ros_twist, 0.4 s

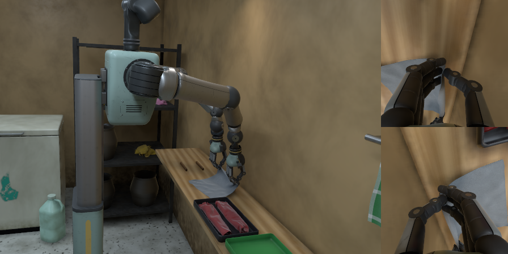R 590 51 77, 13 2 -99, -98 14 -13, 0, tips 0 -5 144, 23 -4 144, 0 10 149, -23 0 144. L 590 268 76, 14 -1 -99, 99 1 14, 0, tips 0 6 143, 23 -6 144, 0 -11 147, -23 -8 146. Base. Camera -122 -1311 691, 31 92 -23, 95 -30 6

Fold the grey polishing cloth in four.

right_twist: {linear: {x: -0.003, y: 0.001, z: 0.004}, angular: {x: 0.13, y: 0.04, z: -0.44}}
right_gripper: {position: 0.000}
right_thumb: {thumb_x: 0.000, thumb_y: 0.000, thumb_z: 0.000}
right_index: {index_x: 0.000, index_y: 0.000, index_z: 0.000}
right_middle: {middle_x: 0.000, middle_y: 0.000, middle_z: 0.000}
right_ring: {ring_x: 0.000, ring_y: 0.000, ring_z: 0.000}
left_twist: {linear: {x: -0.008, y: -0.002, z: 0.003}, angular: {x: -0.01, y: 0.03, z: 0.02}}
left_gripper: {position: 0.000}
left_thumb: {thumb_x: 0.000, thumb_y: 0.000, thumb_z: 0.000}
left_index: {index_x: 0.000, index_y: 0.000, index_z: 0.000}
left_middle: {middle_x: 0.000, middle_y: 0.000, middle_z: 0.000}
left_ring: {ring_x: 0.000, ring_y: 0.000, ring_z: 0.000}
cmd_vel: {linear: {x: 0.000, y: 0.000}, angular: {z: 0.000}}
